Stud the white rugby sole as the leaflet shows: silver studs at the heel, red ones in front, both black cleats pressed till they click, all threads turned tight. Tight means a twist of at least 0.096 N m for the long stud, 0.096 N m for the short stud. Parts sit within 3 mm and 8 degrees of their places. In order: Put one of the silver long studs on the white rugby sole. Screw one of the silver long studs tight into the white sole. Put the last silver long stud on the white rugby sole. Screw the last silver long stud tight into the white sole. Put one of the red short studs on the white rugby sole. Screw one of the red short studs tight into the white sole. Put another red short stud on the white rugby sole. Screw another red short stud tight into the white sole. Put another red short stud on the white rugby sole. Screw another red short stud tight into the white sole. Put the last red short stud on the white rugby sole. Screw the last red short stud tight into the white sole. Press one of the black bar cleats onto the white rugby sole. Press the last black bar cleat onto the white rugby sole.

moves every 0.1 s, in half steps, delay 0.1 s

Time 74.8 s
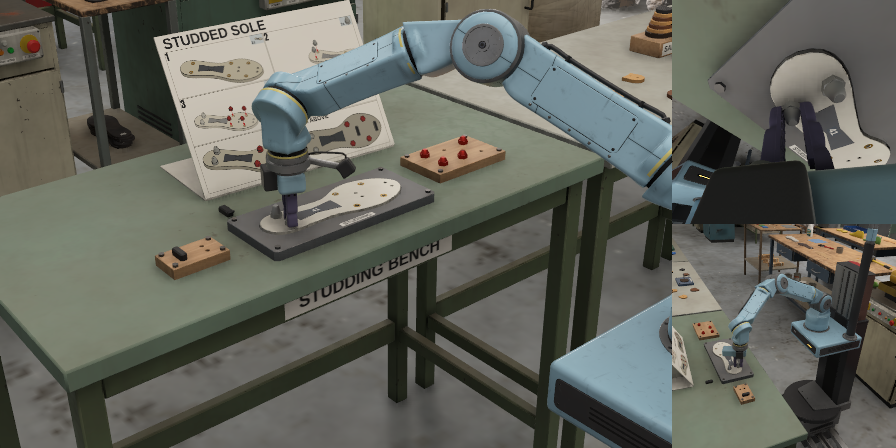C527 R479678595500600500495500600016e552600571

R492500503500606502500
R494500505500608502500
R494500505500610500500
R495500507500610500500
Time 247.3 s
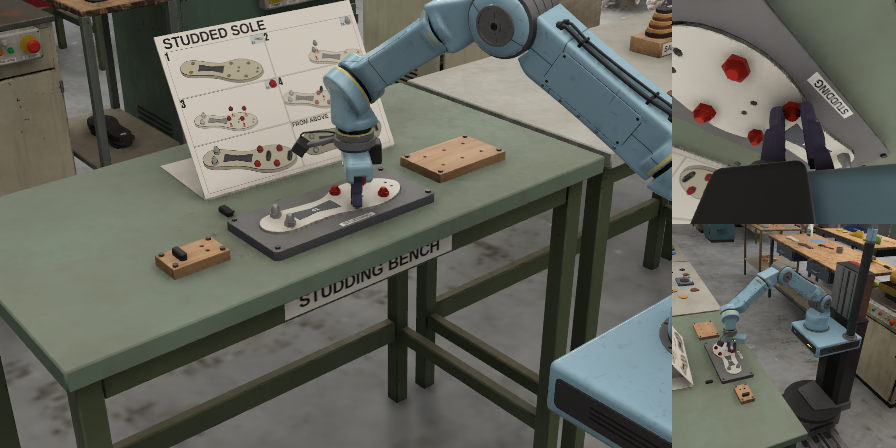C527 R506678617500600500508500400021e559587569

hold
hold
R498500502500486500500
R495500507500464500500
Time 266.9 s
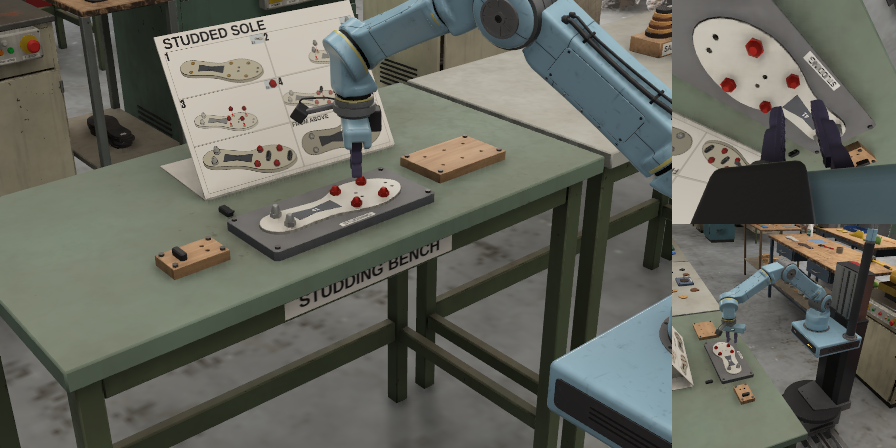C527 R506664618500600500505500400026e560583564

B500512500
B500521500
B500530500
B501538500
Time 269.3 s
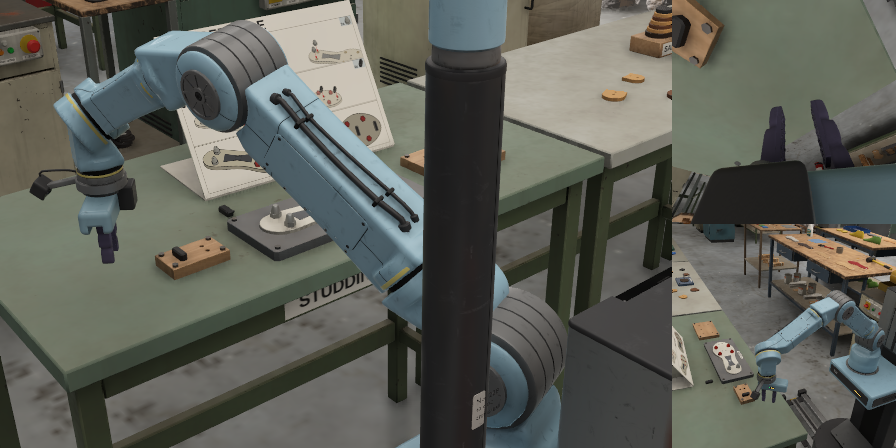C527 R418664550500600500504500400026e472583496

hold
hold
hold
R502496504504490504500
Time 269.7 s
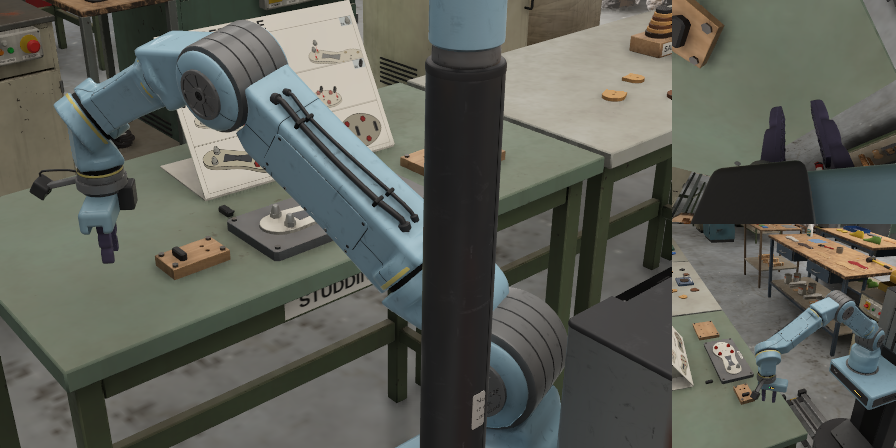C527 R418664550500600500504500400026e472583497

R505492510509476507497
R508486515515456511500
R510482523521436514500
R517482530527422511500
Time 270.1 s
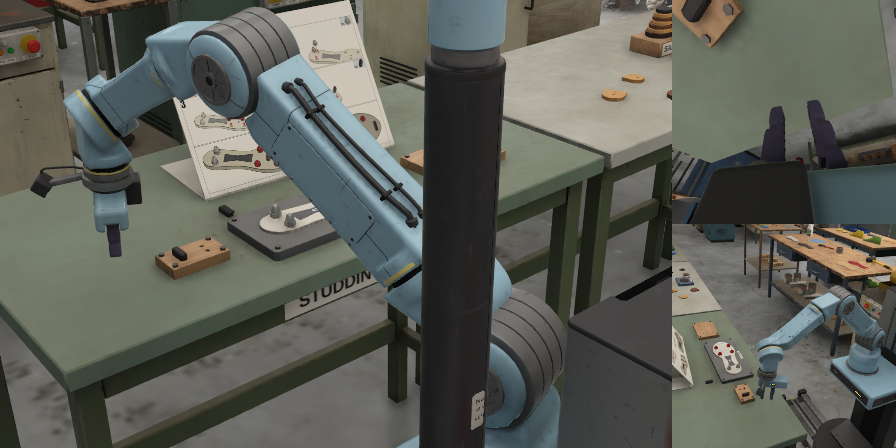C527 R419661554490599509536512407023e478577497

R522486538531412505500
R525494546530408497500
R531502551529410491500
R535516553529410485500
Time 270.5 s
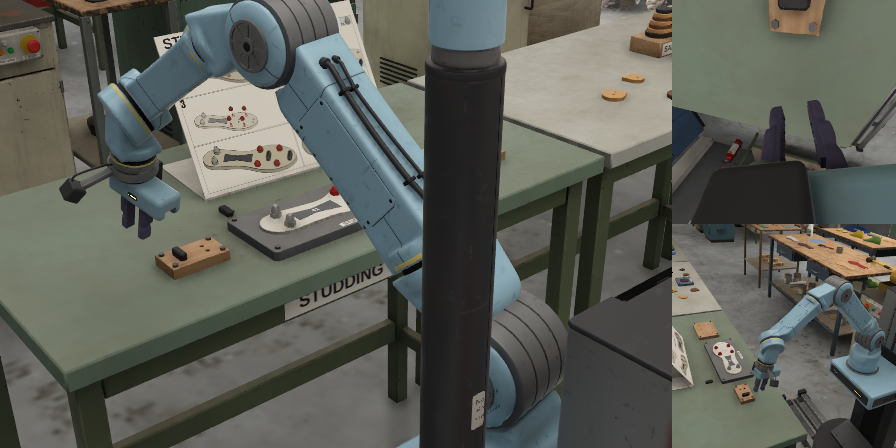C527 R424659562481596520581527447023e485573500

R533524549528410481500
R528534539528412479500
R523536528526414477500e528514539
R518534518526422479500
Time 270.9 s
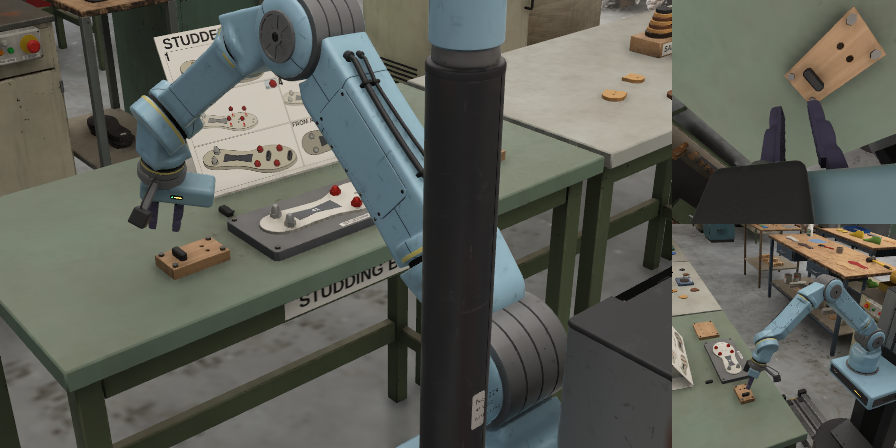C527 R431666571478594527597518516023e493575509

R515532513524434483500
R507524505517454488500
R504516504511472493500
R502508502506486497500
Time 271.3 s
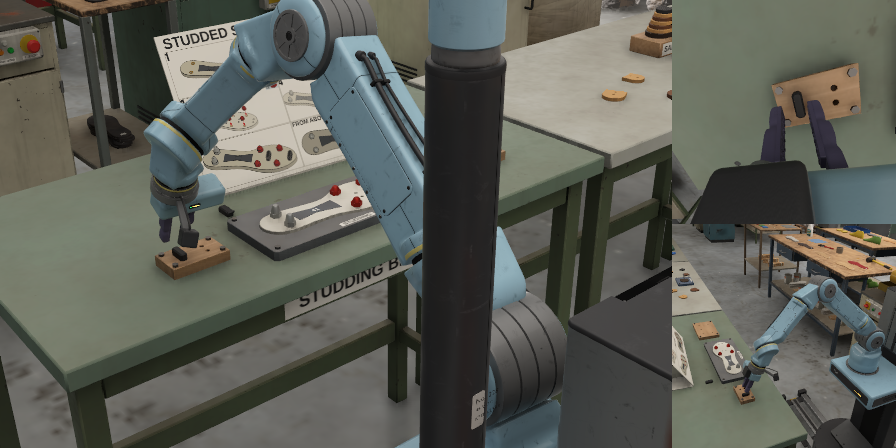C527 R434672574476592531581502558023e496577515

hold
hold
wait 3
R502500500
R502500502
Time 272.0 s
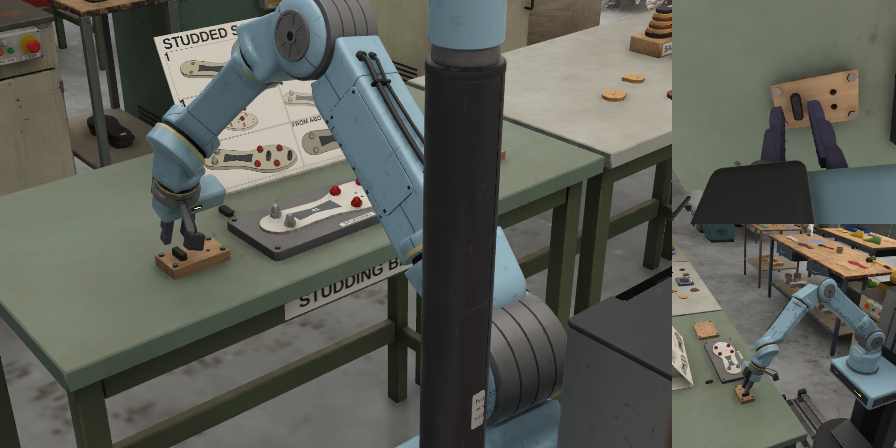C527 R434672574475592531579500561023e497577515

hold
hold
hold
R504510498
R506520497502502500500
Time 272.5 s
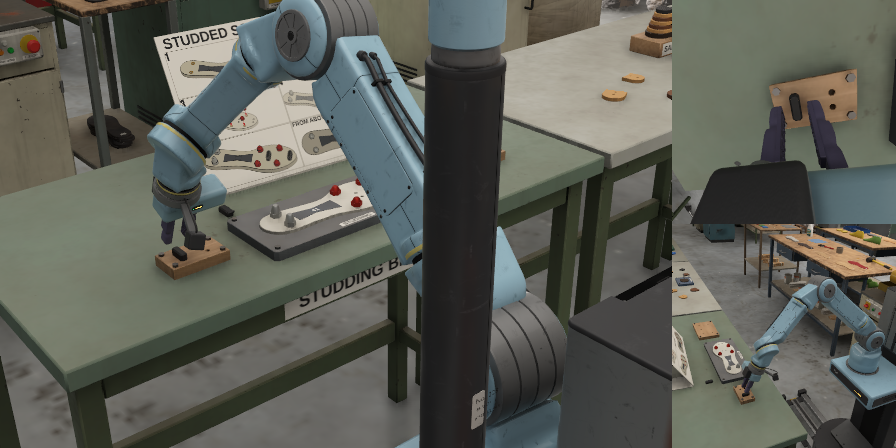C527 R434672574475592531579500561023e497577515

R504526498
R502526500
R504522504
R507514505
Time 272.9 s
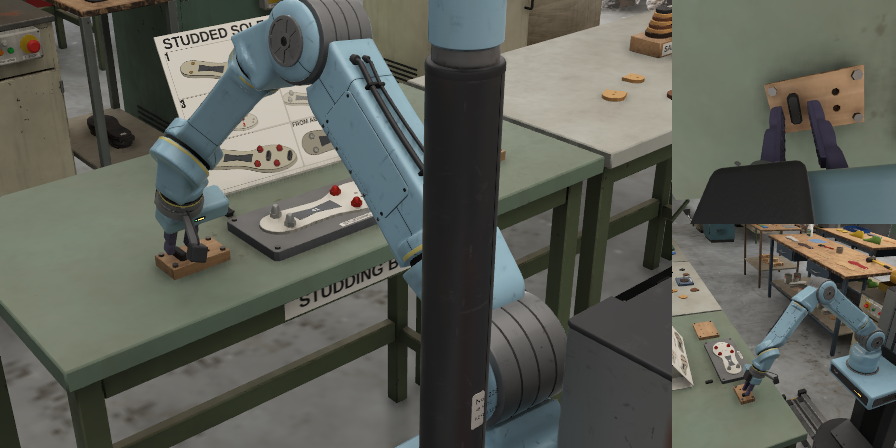C527 R435677574476591532580500560023e495579515

hold
hold
R500500502500500500477
hold
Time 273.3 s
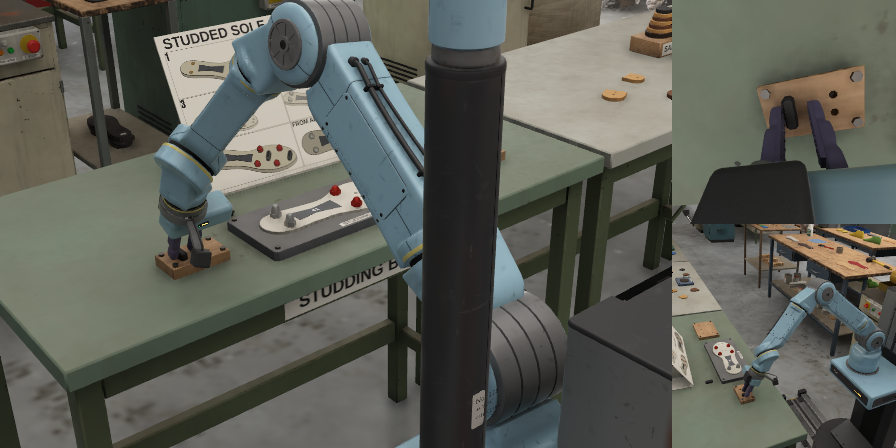C527 R436679574476591532580500560023e495580516

R500500500
hold
hold
hold
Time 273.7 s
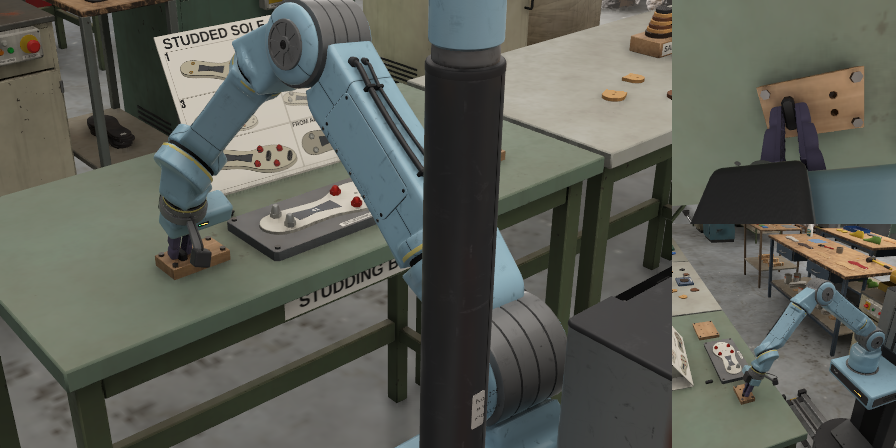C527 R436679574476591532580500560011e495580516

hold
hold
R500488500
R502474502
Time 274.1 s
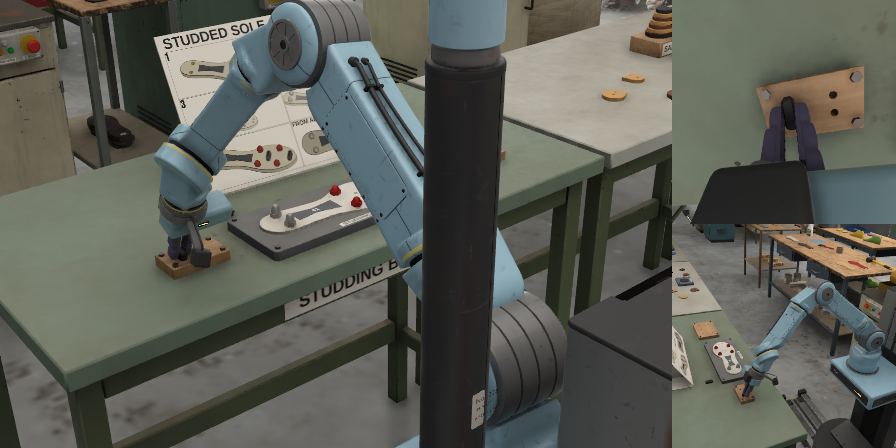C527 R436679574476591532580500560011e495580516

R513460509
R528452519
R552454537
R574464553
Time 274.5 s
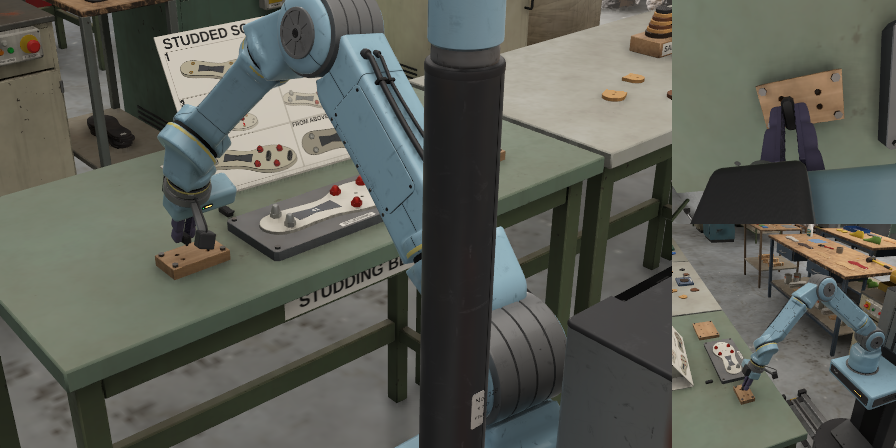C527 R440670578476591533580499560011e503575516

R587478564
R591490569
R594496571
R596500571
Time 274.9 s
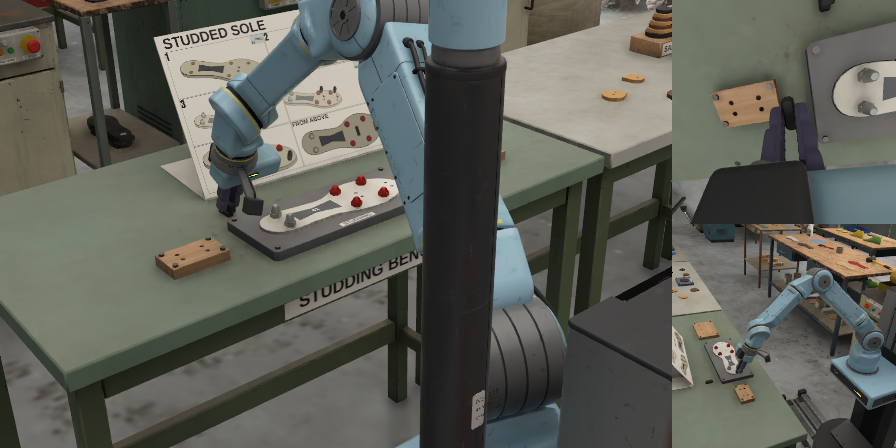C527 R457665590476591532580500560011e514574521

R597500569
R595500569e574526535
R593500569
R593502569
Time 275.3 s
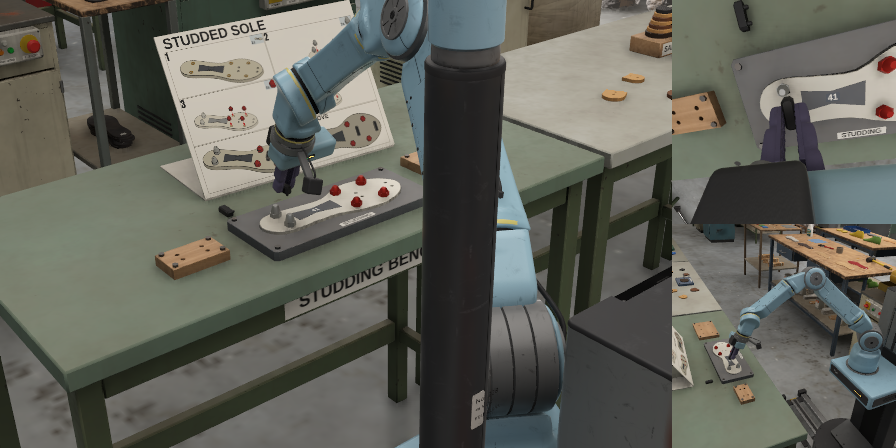C527 R481665607476592532580500560011e533581531

R591506567
R587512562
R571520551
R552526539
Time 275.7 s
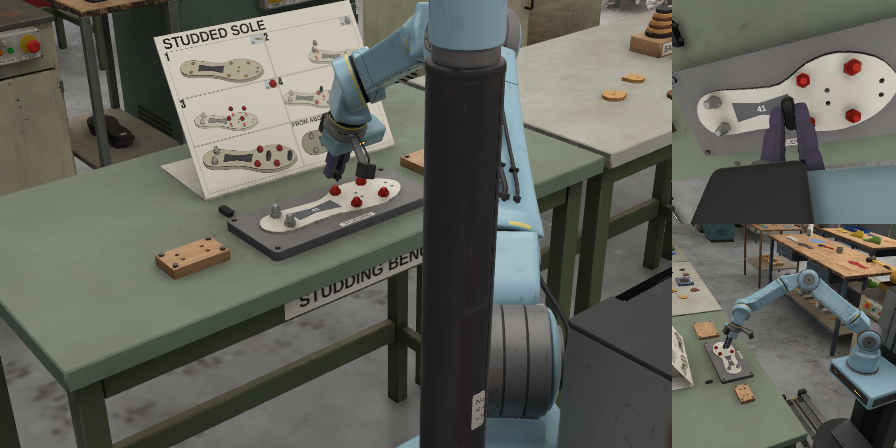C527 R500667621476591532580500561011e544589537

R530528523
R513524511
R502514504
hold
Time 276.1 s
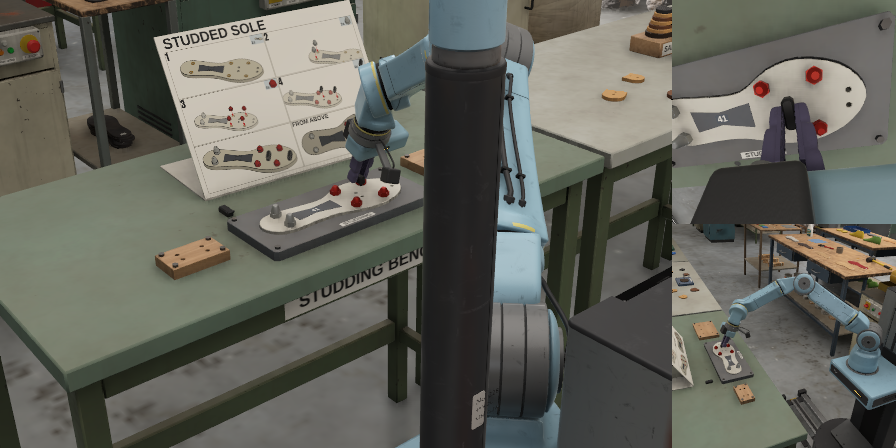C527 R506672625476591532580500561011e546593539

hold
hold
R502506496
R503514494498502500500
R504516496
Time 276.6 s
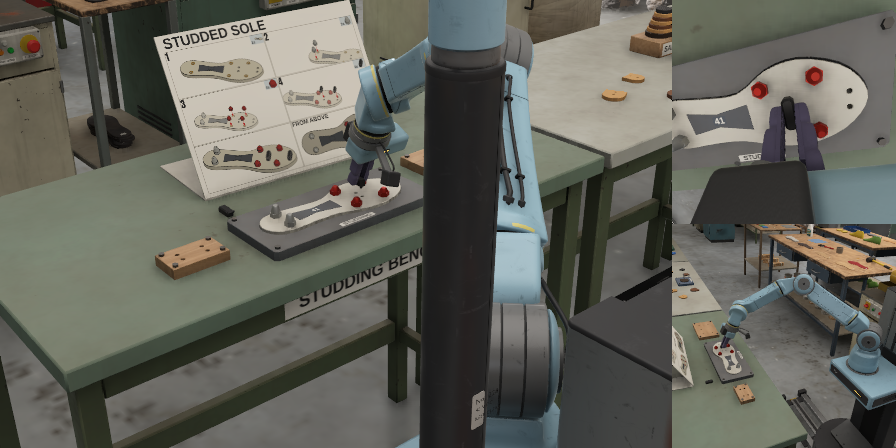C527 R506674625476591532580500560011e546594540

R500514500
R500510500
R500508500
R500508500
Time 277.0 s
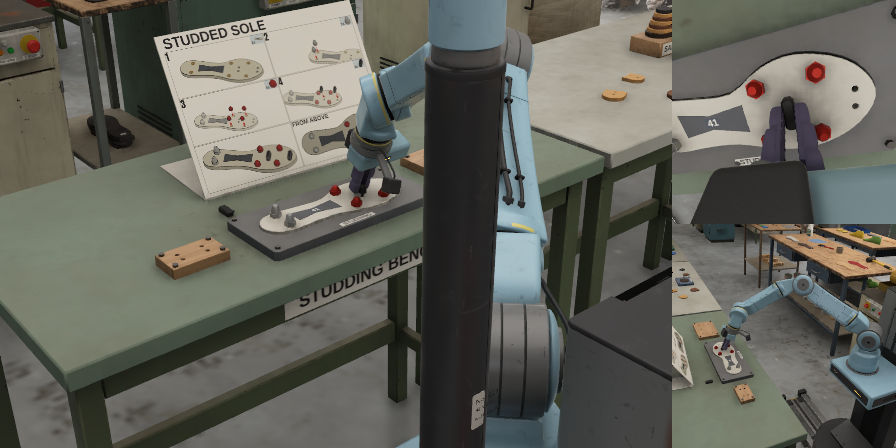C527 R507676625476592532580500560011e546594540

R500508500
hold
hold
R500506500
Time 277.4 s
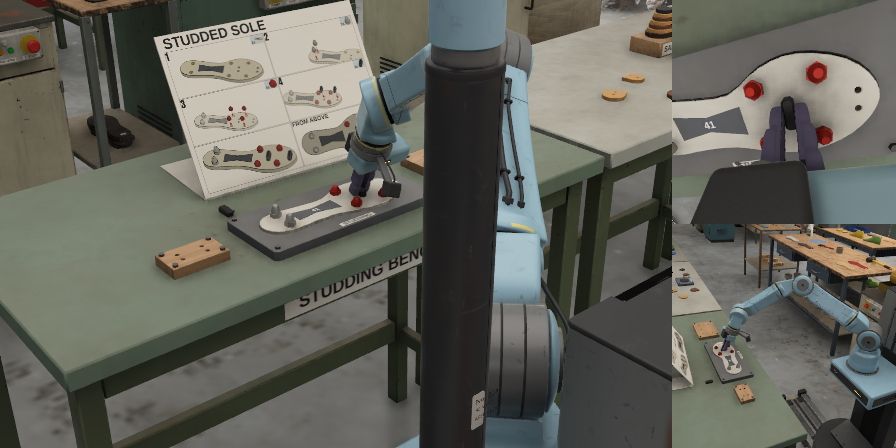C527 R507678625476592532580500560011e546595540

R500510500
R500514500
R500518500
R500522500
R500526500
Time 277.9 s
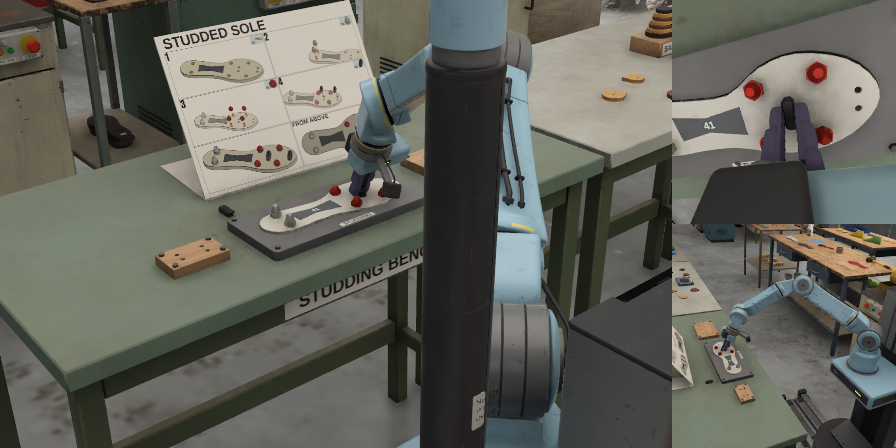C527 R506678625476591533580500560011e546595541

hold
hold
R502518498
R502512498
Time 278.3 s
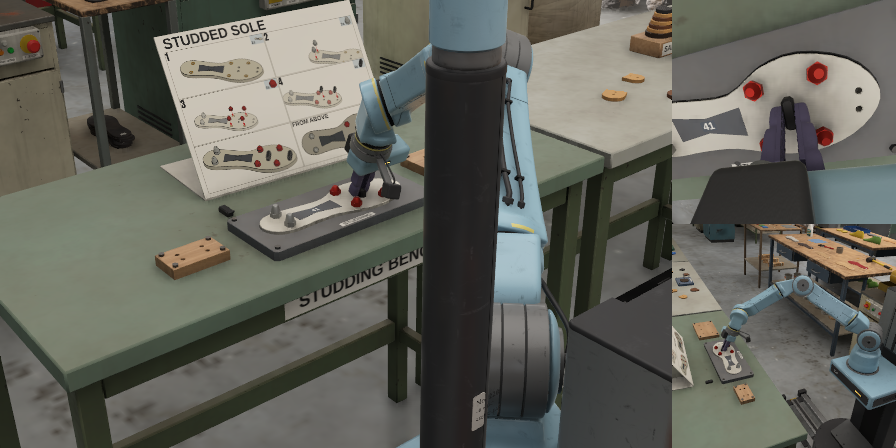C527 R506678625476591533580499560011e546595541

R502506498
R502502498498500500511
R502500498
hold
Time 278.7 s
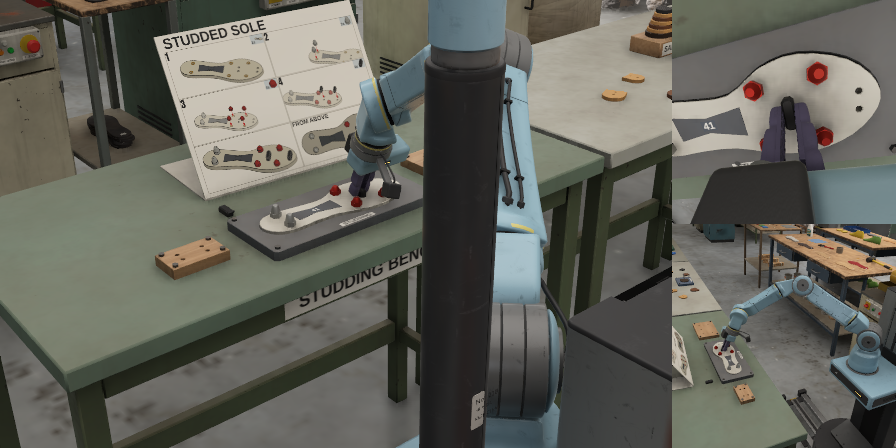C527 R506678625476591532580500560013e546595540

hold
hold
R496496498
R494496497
R494496497
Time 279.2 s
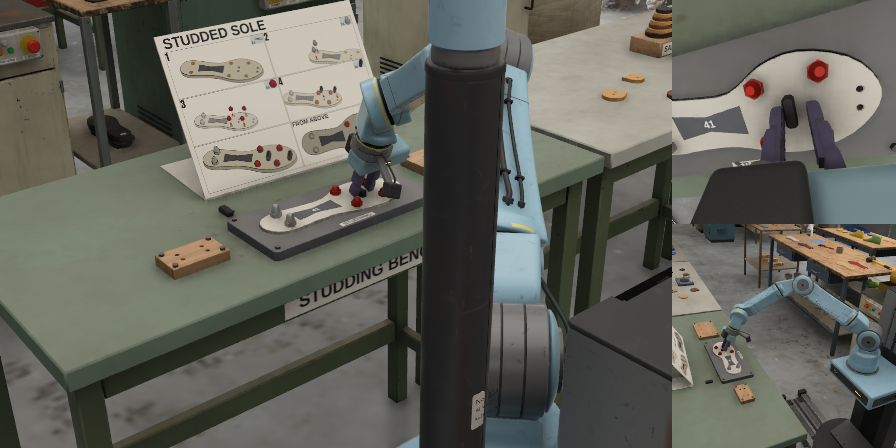C527 R506678624476592532580500560022e546595540

hold
R500500500
hold
R500498500
R500490500
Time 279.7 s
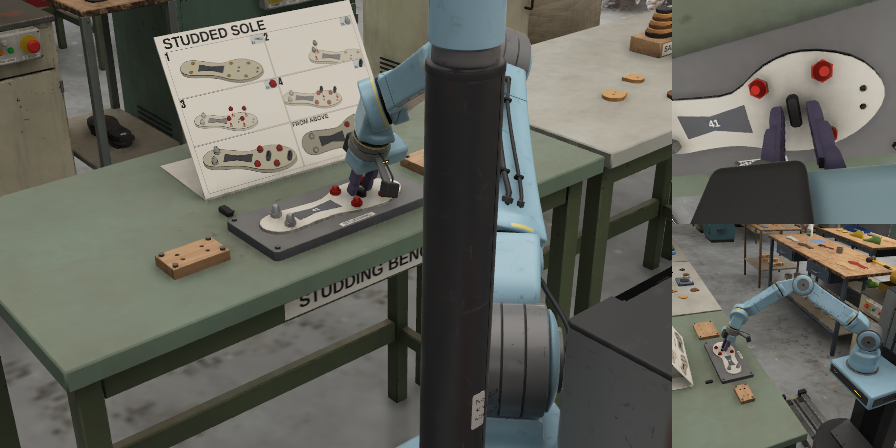C527 R506677624476592532580500560022e546594540

R498480500500500498500
R494466499503494492500
R485458495507486485507
R461464488511474471500
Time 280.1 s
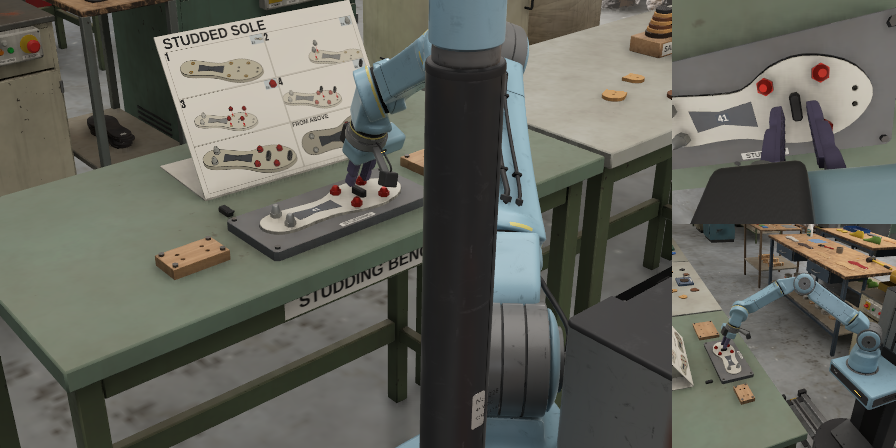C527 R505672624478592533578496563022e544592539

R434476482514462456512
R411486479514452442500
R407494477514446434507
R401498478509444431500e378516482
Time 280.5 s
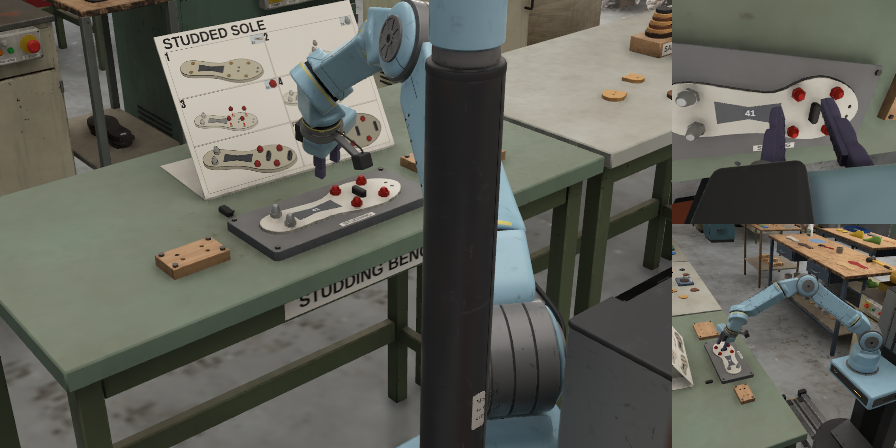C527 R487667619504592540541462583042e520587533

R401500478503446427508
R403502479499446426500
R403506477493448426500
R411512479488452425500
